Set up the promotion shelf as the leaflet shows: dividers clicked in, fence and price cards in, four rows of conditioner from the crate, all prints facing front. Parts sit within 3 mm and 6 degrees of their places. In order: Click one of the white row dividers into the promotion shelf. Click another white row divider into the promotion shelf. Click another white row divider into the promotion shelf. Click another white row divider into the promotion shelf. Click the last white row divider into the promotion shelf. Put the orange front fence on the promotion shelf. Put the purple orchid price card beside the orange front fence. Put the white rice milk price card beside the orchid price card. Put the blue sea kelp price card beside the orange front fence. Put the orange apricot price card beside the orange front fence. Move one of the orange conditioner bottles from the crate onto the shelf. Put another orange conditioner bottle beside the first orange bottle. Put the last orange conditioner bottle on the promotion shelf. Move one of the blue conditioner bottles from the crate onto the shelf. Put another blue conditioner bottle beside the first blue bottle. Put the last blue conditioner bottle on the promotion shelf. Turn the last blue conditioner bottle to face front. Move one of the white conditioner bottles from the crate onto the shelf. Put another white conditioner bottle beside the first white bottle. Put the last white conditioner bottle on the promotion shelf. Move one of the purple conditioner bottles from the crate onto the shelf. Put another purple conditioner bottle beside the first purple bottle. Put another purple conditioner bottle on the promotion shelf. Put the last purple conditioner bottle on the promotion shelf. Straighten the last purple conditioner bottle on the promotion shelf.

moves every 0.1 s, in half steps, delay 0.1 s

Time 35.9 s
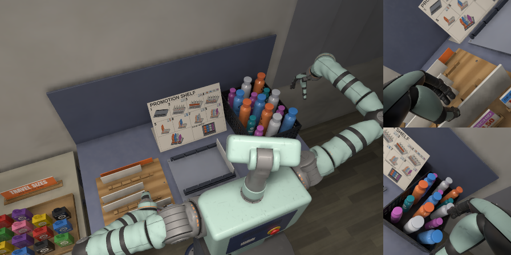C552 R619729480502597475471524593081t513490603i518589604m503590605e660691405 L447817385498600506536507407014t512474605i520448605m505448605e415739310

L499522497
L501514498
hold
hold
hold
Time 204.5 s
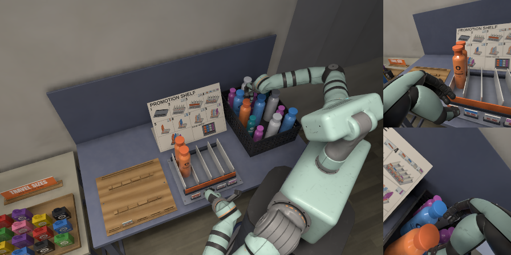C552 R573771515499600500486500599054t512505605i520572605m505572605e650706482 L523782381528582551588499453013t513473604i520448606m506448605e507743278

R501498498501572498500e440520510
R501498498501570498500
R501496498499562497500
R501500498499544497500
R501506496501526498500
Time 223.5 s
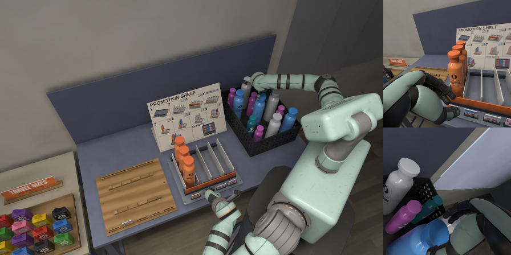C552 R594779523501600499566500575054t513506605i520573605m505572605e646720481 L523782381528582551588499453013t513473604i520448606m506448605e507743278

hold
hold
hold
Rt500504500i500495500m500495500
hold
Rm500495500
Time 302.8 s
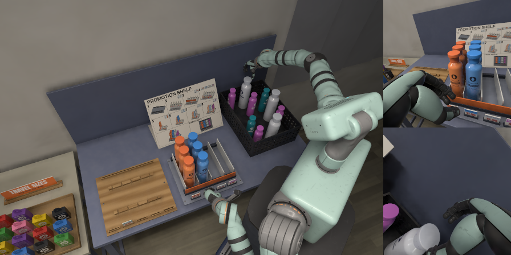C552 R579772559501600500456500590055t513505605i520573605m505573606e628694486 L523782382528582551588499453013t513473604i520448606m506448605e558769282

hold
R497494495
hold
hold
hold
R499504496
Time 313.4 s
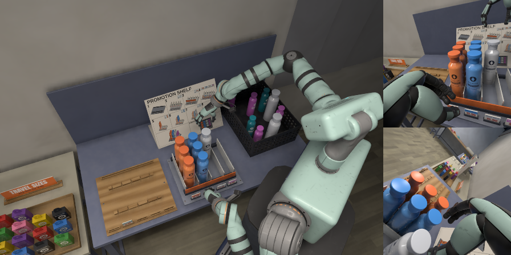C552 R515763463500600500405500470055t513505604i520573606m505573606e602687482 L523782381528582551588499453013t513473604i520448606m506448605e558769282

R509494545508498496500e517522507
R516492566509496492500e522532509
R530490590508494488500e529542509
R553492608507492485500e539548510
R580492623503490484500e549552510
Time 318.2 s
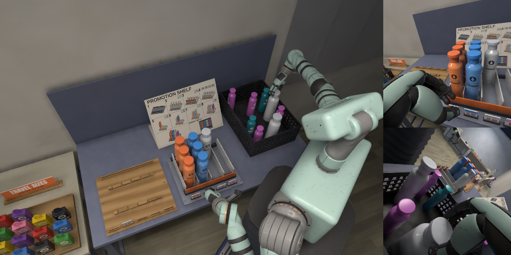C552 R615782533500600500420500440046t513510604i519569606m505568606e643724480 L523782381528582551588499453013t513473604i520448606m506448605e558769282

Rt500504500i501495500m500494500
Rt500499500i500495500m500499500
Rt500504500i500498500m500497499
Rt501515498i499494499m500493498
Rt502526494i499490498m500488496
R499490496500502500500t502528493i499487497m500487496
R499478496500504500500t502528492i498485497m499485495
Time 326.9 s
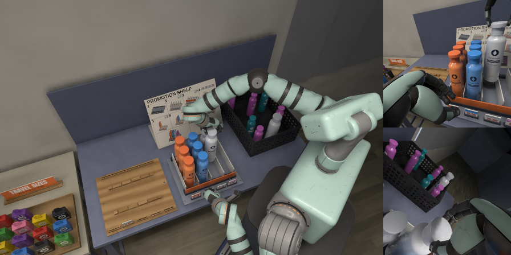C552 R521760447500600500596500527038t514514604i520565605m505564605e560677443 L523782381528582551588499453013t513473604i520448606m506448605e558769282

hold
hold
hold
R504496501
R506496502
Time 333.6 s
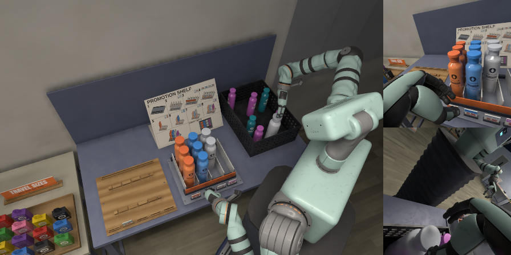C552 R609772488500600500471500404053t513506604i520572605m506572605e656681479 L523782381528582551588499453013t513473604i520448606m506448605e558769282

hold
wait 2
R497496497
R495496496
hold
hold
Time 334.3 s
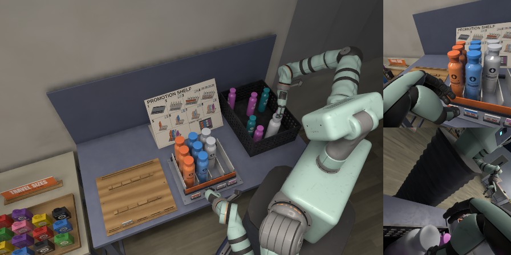C552 R609772488500600500471500404053t513506604i520572605m506572605e656681479 L523782381528582551588499453013t513473604i520448606m506448605e558769282

hold
R499504497
R500514500
R500524500
R501532498
R499530497e478510510
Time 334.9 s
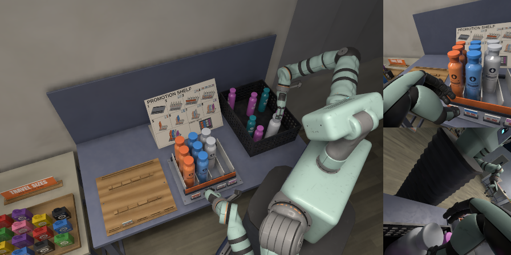C552 R609776488500600500471500404053t513506604i520572605m506572605e654682480 L523782381528582551588499453013t513473604i520448606m506448605e558769282

R499522497
R499510497
hold
R501498498
hold
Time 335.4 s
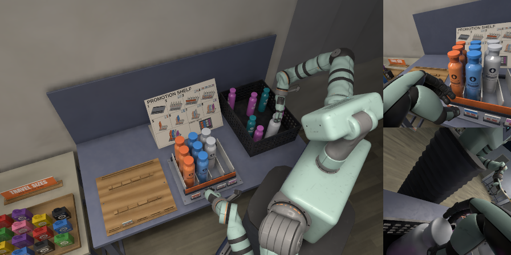C552 R609781488500600500471500404053t513506604i520572605m506572605e650684481 L523782382528582551588499453013t513473604i520448606m506448605e558769282

Rt500504500i500497500m500497500
Rt500506500i500495500m500495500
Rm500495500
Rt500505500i500495500m500495500
Rt500504500i500495500m500495500
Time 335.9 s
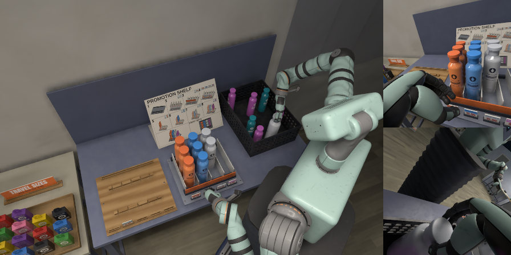C552 R609782489500600500471500404043t513511604i520568605m505567605e650684481 L523782382528582551588499453013t513473604i520448606m506448605e558769282

Rt500499500i500495500m500495500
Rt500505500i500498500m500498500
Rt501516498i499494499m500494498
Rt502527494i499490498m500490497
Rt502528493i498488498m499488496
R499494497t502528492i498485497m499486496
R499482497500494500500
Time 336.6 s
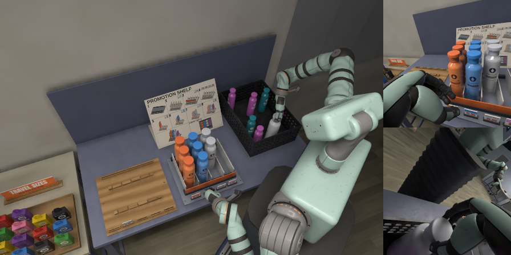C552 R609782489500600500471500404039t513514604i520565605m505565605e650684481 L523782382528582551588499453013t513473604i520448606m506448605e558769282

R499466497500488500500
R499440497500480500500
R499414496500470500500
R499392496500460500500
R499382496500452500500
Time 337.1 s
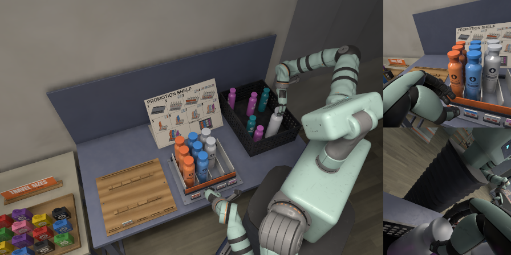C552 R609767489499600500491500400038t513514604i520565605m504565605e654680479 L523782382528582551588499453013t513473604i520448606m506448605e558769282

R499382496501448498500
R496386494499446497500
R485402489499446497500
R473422481499446497500
R457448469499444497500e453474510
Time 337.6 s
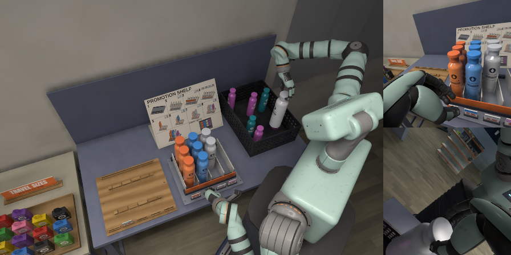C552 R607738487499600500540501408038t513514604i520565605m504565605e656673476 L523782381528582551588499453013t513473604i520448606m506448605e558769282

R441472460501444498500
R425484446501446498500t501527492m501486496
R411490438498446499500
R404496433499446502500
R401498430499446502500
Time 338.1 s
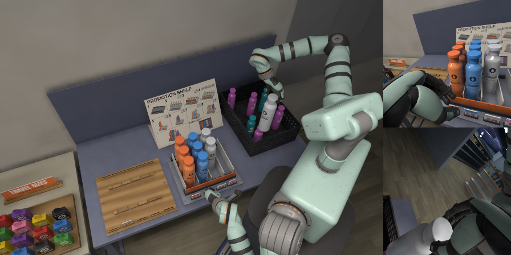C552 R588733474501600500581500442038t513514604i520565605m505565605e637667480 L523782382528582551588499453013t513473604i520448606m506448605e558769282

R401502428499446502500
R401512428499448502500
R401530428499448502500
R401550428499446502500
R401566430499446502500
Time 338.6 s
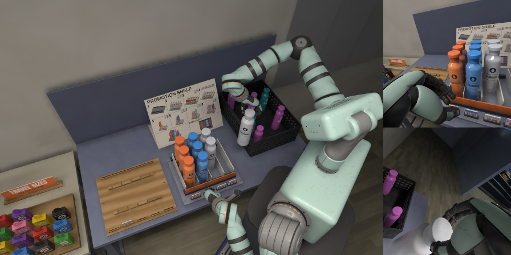C552 R560740455501600500600499490038t512514604i520565605m505565605e602666476 L523782381528582551588499453013t513473604i520448606m506448605e558769283

R403576431499446502500
R410570435499448504500
R417554439499450504500
R432534451499456504500
R449516463501464504500
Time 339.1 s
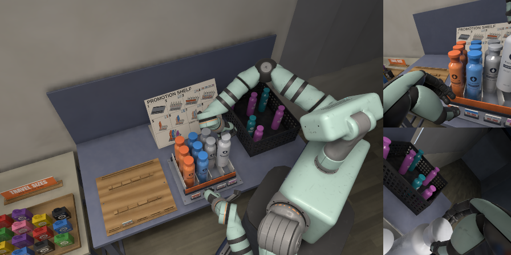C552 R534759438502600500592499539038t512514604i520565605m505565605e569678458 L523782381528582551588499453013t513473604i520448606m506448605e558769282

R468504477501476504500
R481496488499486502500
R493494496
hold
R502496501
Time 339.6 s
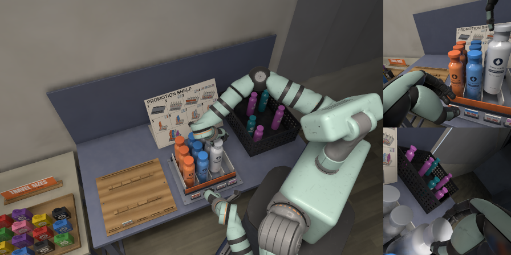C552 R527760433501600500584499554038t512514604i520565605m505565605e562679448 L523782381528582551588499453013t513473604i520448606m506448605e558769282

hold
hold
R504494499499498502500
R504494499499496502500
R504494501500496500500
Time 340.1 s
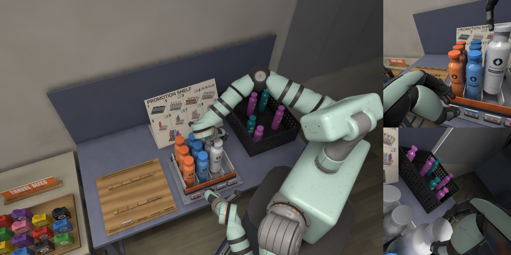C552 R527760433500600500584500554038t512514604i520565605m505565605e562679448 L523782381528582551588499453013t513473604i520448606m506448605e558769282

R504494501500496500500
R504494499500496500500
R504498501500496500500
R504508501
R503520503
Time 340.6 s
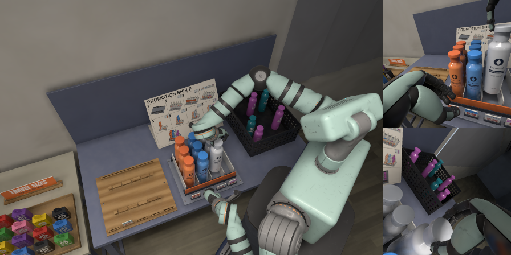C552 R527761433500600500582500558038t512514604i520565605m505565605e562679448 L523782381528582551588499453013t513473604i520448606m506448605e558769282

R501536504
R501546503
R501548503
R503546503
R503536503
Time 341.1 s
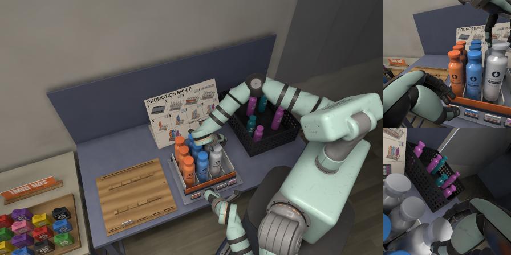C552 R527772434500600499582500558038t512514604i520565605m505565605e561688448 L523782381528582551588499453013t513473604i520448606m506448605e558769282

R502526501
R503514499
R504506499
Rt503527492
R503498499
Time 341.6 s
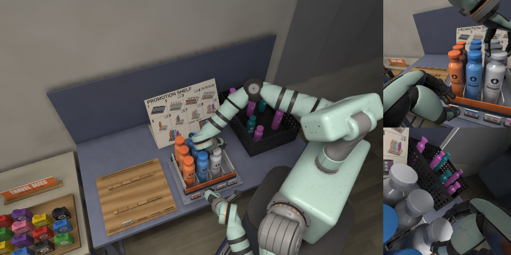C552 R527780434500600500582500558038t512514604i520565605m505565605e560693447 L523782381528582551588499453013t513473604i520448606m506448605e558769282

R502500501
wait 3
R503500499t502514497i499492499m500493498
Rt500500501i500499500m500499500
Rt500499500i500501500m500501500
R504500501t500499500i500502500m500502500
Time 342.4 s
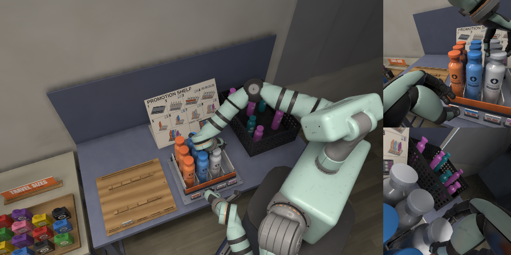C552 R527780434500600500582500558041t513512605i520565605m505565605e560694447 L523782381528582551588499453013t513473604i520448606m506448605e558769282

Rt500500499i500503500m500503500
Rt500499500i500503500m500503500
Rt500495500i500505500m500505500
Ri500503500m500503500
Rt500497500i500501500
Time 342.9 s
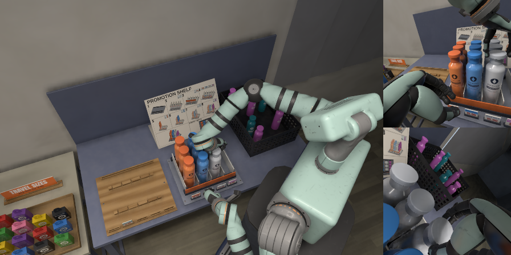C552 R527780434500600500582500558049t513508604i520570605m505570605e560694447 L523782381528582551588499453013t513473604i520448606m506448605e558769282

Rt500501500
hold
R503494499
hold
hold
R502496501
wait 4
R506498502
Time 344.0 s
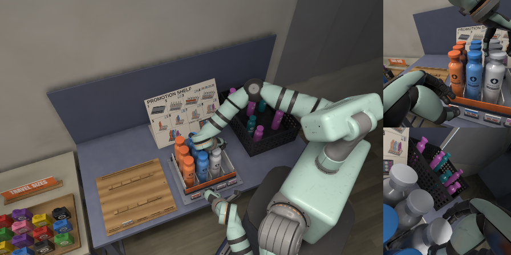C552 R527780434500600500582500558050t513508604i520570605m505571605e560693447 L523782381528582551588499453013t513473604i520448606m506448605e558769282

R508498502
R506498502
hold
hold
R502486501i500496500m500496500 L510496503499498496500
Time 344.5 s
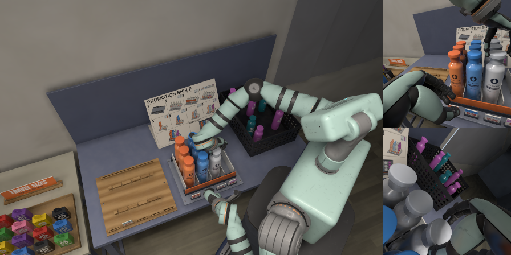C552 R527780435500600500582500558050t513508604i520570605m505571605e560693447 L523782381528582551588499453013t513473604i520448606m506448605e558769282

R502474501t500506500i499497500m500497500 L517496506497496491500
R504464499t501515499i499493500m500493499 L530494512493494483500
R508458502t501524496i499489499m500490498 L543492518492492474500
R517470512t500499500i501500500m500500501 L554490522490488467500e528514555
R529486522i501503500m500503501 L559490525491486463500e513512550
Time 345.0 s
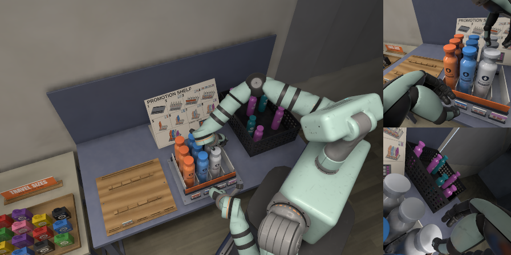C552 R528772435500600500582500558025t513524603i519561605m505562604e561688449 L530781384538578549589482459013t513473604i520448606m506448605e562772289

R545494538500502500500 L559492525494486460500e497508537
R561498551500504500500 L558494523496488461500e489506526
R578496563501506498500 L551492519497490465500e488504517
R589496571501506498500 L540494513498492474500e487502508
R593498576501508498500 L525494508501496484500e485500501
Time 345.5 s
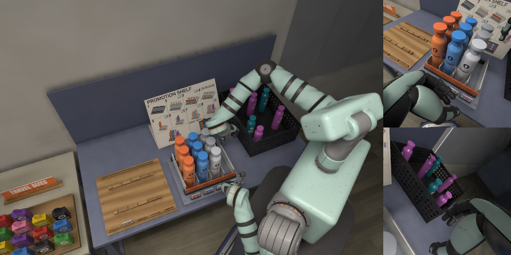C552 R544771449500600500583500555042t513512604i520566605m505567606e571683461 L546779391558564551581450471013t513473604i520448606m506448605e563774299

R595498577500508500500 L512496502501498492500e484500497
R595498577500506500500 L506498500e490500499
R593498576501508498500
R593496576501508498500
R593496576503506499500
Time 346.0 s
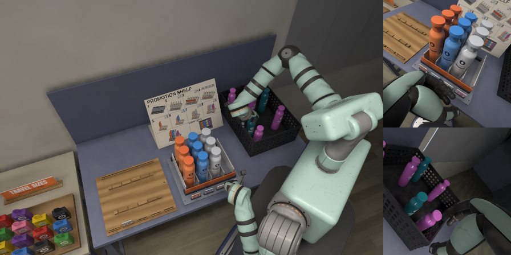C552 R570772471499600499587501549042t513512604i520566605m505567606e595678477 L548779392560561552579445473013t513473604i520448606m506448605e560774298

R593496576503506499500
R593498576501508498500e601500520
R594498574501508498500e608516516
R593496576503506499500e605514507
R593496576503506499500e604512498
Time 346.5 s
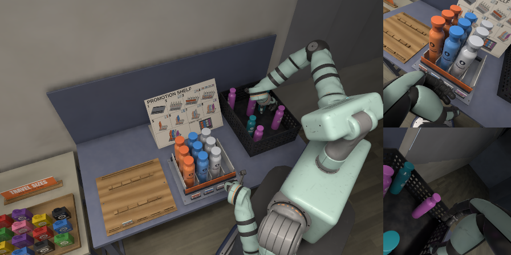C552 R596772492500600499590501543042t513512604i520566605m505567606e623676484 L548779392560561552579445473013t513473604i520448606m506448605e560774299

R591496576503508499500
R585496569503508499500
R575496560503506499500e561510488
R557496546503506499500e543510491
R540500532502508501500e518504495 L499498497
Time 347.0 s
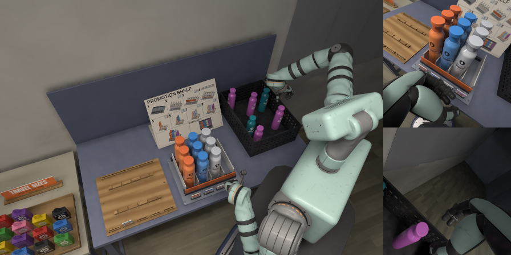C552 R619772511500600499593500537042t513512604i520566605m505567606e646679482 L549779392560561552579445473013t513473604i520448606m506448605e560774298

R522516518500508500500e497510503
R508534507501506498500
R501548503503504499500
R498552499502504501500
R499536497
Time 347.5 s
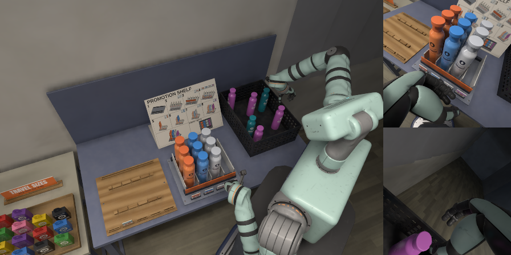C552 R623781515500600500595500531042t513512604i520566605m505567606e645683483 L548779392560561552579445473013t513473604i520448606m506448605e560774298

R499514496500502500500
hold
hold
R501496498
hold
